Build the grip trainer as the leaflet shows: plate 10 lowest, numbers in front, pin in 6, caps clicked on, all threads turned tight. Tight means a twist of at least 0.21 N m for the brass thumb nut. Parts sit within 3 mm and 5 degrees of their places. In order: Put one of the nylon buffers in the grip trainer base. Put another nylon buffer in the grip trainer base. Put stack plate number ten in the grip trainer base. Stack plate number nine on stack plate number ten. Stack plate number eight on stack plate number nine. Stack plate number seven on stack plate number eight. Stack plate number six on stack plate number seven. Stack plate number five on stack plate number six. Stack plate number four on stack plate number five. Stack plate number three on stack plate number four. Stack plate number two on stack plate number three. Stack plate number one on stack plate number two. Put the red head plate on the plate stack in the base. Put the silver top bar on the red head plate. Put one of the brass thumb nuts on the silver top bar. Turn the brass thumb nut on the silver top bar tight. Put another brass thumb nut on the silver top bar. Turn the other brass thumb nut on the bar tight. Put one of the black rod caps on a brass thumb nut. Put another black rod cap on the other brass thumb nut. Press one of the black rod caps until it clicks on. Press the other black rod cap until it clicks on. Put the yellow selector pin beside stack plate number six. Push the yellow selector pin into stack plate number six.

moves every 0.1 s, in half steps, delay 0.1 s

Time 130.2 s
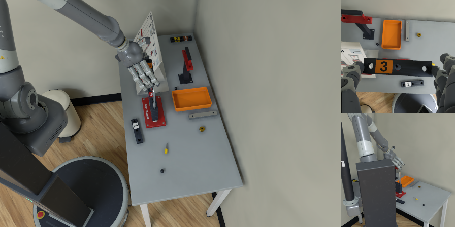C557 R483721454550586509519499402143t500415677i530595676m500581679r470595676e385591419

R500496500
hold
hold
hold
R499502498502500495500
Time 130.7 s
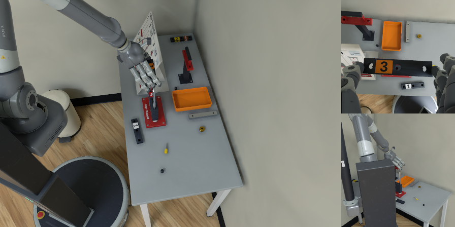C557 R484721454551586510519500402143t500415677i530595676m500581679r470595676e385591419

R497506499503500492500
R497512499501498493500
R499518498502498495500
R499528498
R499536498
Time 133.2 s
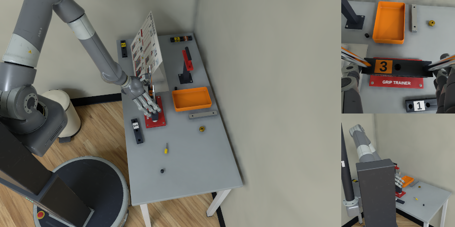C557 R484772454560579513520501402152t500408676i530601673m500588679r470601673e399630459

R493492499i500516489m500501500r500517488
R483482501i500511491r500512490
R468470511i500508493
R454464524r500505496
R444472546i500503497
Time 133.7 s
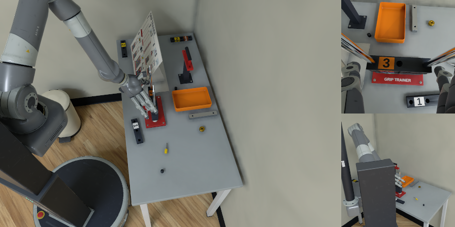C557 R478768456560579513520501402152t500407676i530620661m500590678r470618662e391624457

R438484565
R441498576r500505496
R449508575i500503497
R464512559r500502498
R480508538i500503497
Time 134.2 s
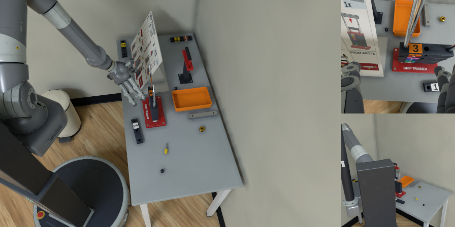C557 R463766474560579513520501402152t500407676i530619662m500590679r470624657e369628460

R492504517i500503497
R498500505500500500500i500503497
hold
Ri500505496
hold
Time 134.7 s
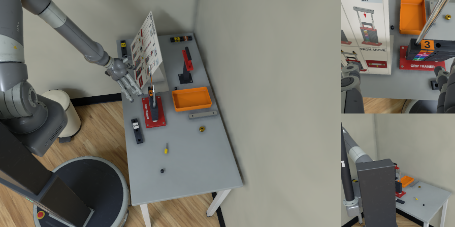C557 R461766478560579512520500402152t500407676i530616665m500590679r470625657e366629460

B508500505
Ri500505496 B521500515
Ri500504496 B535501525
R501504506 B546501533
Ri500504496 B554502537
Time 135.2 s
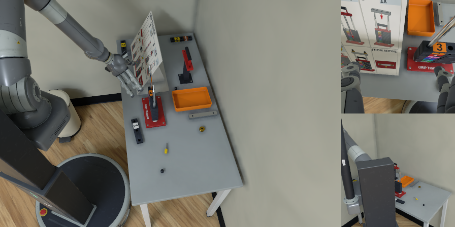C557 R459766492559579516525501403152t500407676i530621660m500590679r470625657e365629473

R498500501 B557502541
B557502540
B554502537
B547502532
B535501524
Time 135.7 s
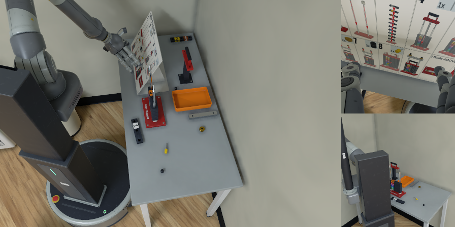C557 R448767534556579524539500408152t500407676i530621660m500590679r470625657e358629499

R502498498 B522501514
R503498495
hold
hold
hold
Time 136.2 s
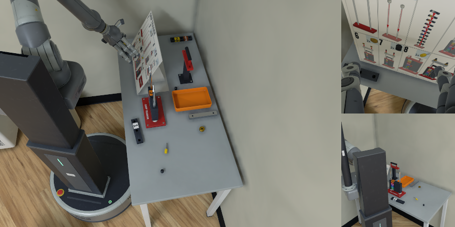C557 R445766543555579526543500410152t500407676i530621660m500590679r470625657e357629504

Ri500505496
hold
Ri500503497
hold
hold
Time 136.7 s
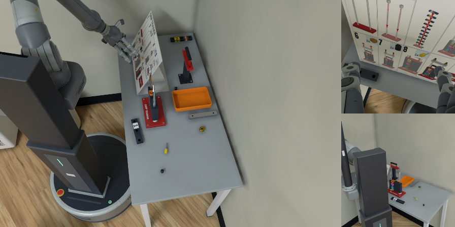C557 R445766543555579526543501410152t500407676i530625657m500590679r470625657e357629504

hold
R495508513497502507500
R488520531493506516500
R483534556489510527500
R474546575485514536500
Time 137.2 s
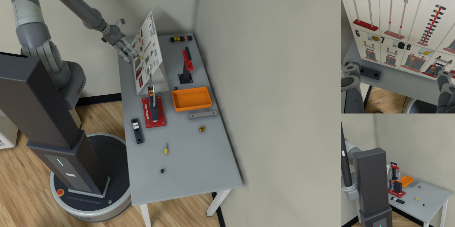C557 R443770548549584522540501408152t500407676i530625657m500590679r470625657e364629506

R470552586484516542500
R469554590485518546500
R471554589487516546500
R471552581491514545500
R478540562495512536500
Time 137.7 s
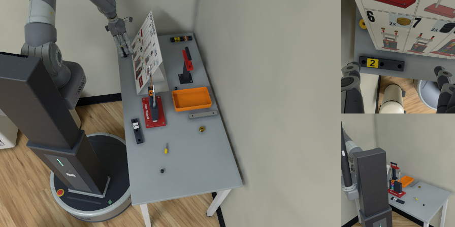C557 R434785571515599503525499403152t500407676i530625657m500590679r470625657e389644517

R488526541496508523500
R492512520498504513500
R497504507
R500500500502500502500
hold
